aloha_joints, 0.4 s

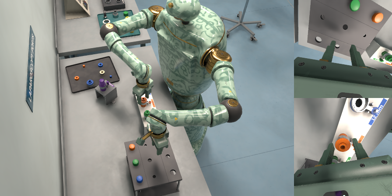R joints 106 5 -103 104 -114 91 -31, 381 44 137, 0 0 -100, -98 -21 0, 50. L joints 110 56 -95 87 134 -116 -124, 538 362 231, 0 0 -100, -23 -97 0, 40. Torso joints 284. Base. Camera 920 810 1254, -38 -52 -76, -80 59 0
[1.921, 0.972, -1.655, 1.510, 2.340, -2.022, -2.163, 0.36, 1.853, 0.081, -1.796, 1.817, -1.981, 1.587, -0.533, 0.45, 0.284, 0.000, 0.000, 0.000]

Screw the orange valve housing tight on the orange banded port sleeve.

[1.920, 0.972, -1.655, 1.510, 2.340, -2.022, -2.163, 0.36, 1.910, 0.063, -1.852, 1.812, -1.900, 1.508, -1.192, 0.45, 0.284, 0.000, 0.000, 0.000]
